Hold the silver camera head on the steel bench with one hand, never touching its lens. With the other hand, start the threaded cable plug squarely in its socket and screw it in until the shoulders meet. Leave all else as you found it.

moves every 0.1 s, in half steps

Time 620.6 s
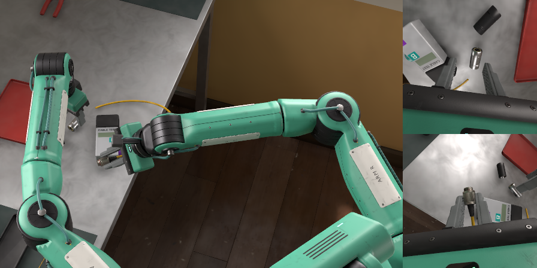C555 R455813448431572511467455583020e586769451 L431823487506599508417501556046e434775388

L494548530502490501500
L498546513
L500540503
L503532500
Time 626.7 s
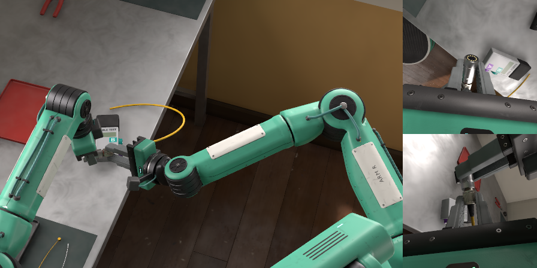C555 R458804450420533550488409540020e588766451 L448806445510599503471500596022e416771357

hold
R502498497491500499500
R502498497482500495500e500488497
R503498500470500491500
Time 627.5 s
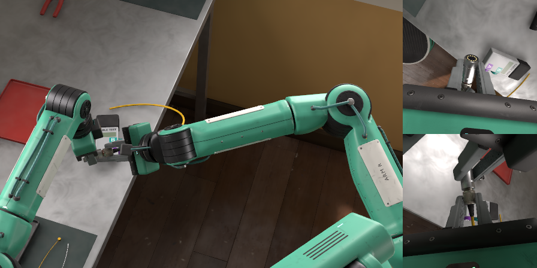C555 R458804450427563526476441577020e590761451 L448806446510599504470499595022e415771357

R503498500432502482500
R503498500429502480500
R503498500429500480500
R501498498429500480500
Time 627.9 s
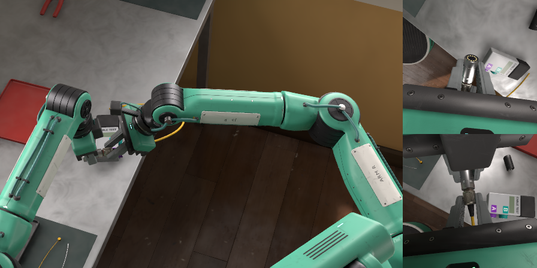C555 R458804449439578487470492595020e586770451 L448805446510599504470499595022e415771357

R504498498430502481500
R504498498432502479500
R503498500430502478500
R503498500432502479500
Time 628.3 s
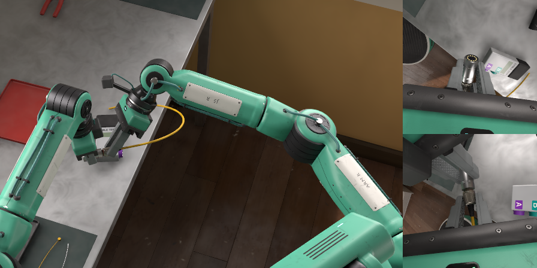C555 R458804449450569447473546585020e574780447 L448805446510599504470499596022e415771357

R502498501436502480500
R502498501450502485500
R503502495466502489500
R506504495477502491500e449490450
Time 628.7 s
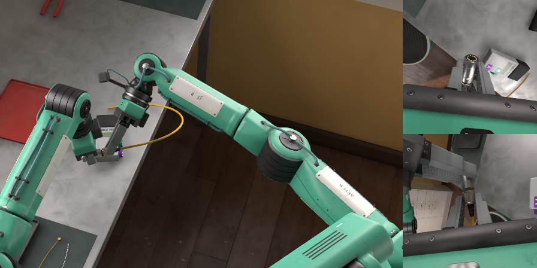C555 R457804448457552426479574564020e559784436 L448806446510599503470500595022e415771357

R508500499486502495500e463486462
hold
hold
hold
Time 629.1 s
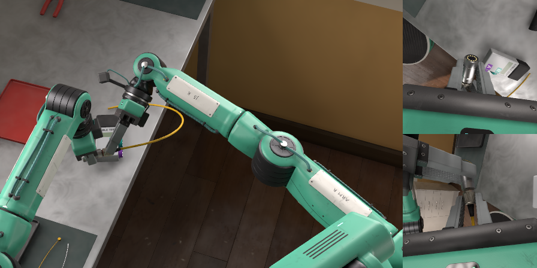C555 R458804449457549424480577561020e555782432 L448805446510599504470499595022e415770357

R508498496500500500500
hold
R506498495
hold
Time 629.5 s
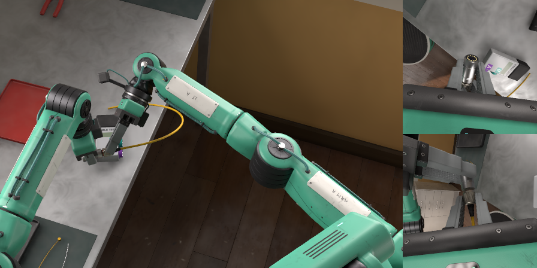C555 R458803448458549424480577561020e554781431 L448805446510599503470500595022e415770357

hold
R508500496502500501513
hold
hold
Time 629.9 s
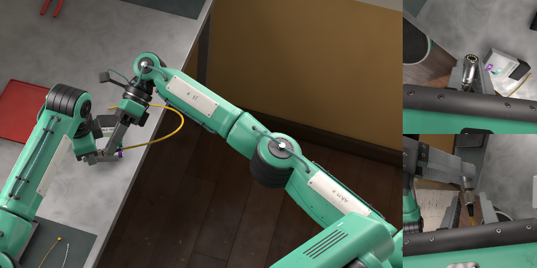C555 R458804449457549424480577561033e554781431 L448806445510599503471500596022e415770357

hold
R506498495504502501500
R505498496518504503500
R507500500529504508500
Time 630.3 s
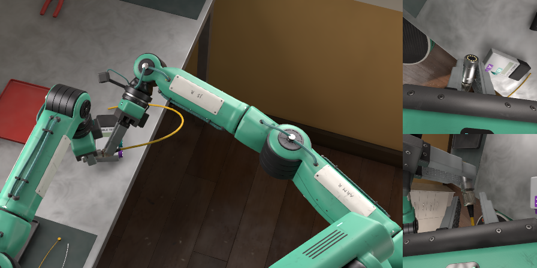C555 R457804449456555429480571567033e560781437 L448806445510599503471500596022e415770357

R506500499541502514500
R502498497558502521500
R502498497572504526500
R504498498578504528500
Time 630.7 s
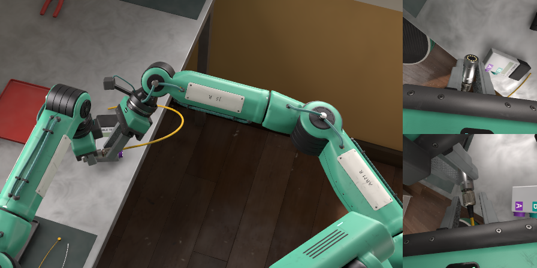C555 R457805449444572459473531591033e577774448 L448806445510599503471500596022e415770357

R503498500583502528500
R502500501584502529500
R500500500580500529500e536408486
R501498498566500524500
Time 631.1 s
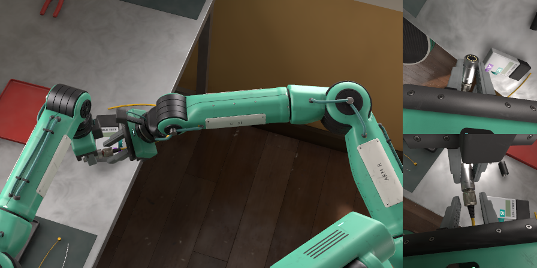C555 R457805449431572499473475593033e589756449 L448806445510599503471500596022e415771357

R501496498556500522500
R500498500552498519500e483408444
R503498500546498515500
R504498498540498513500e500516510
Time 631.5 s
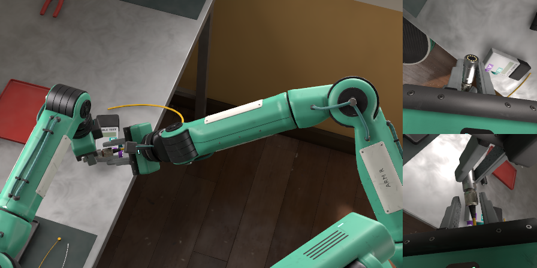C555 R457805449421556526478435573033e587738439 L448805445510599503471500596022e415770357

R503498502537498514500e512570545
R501496506539500515500e512588550
R500494503543500515500e506592543
R500494500547498516500 L502496497
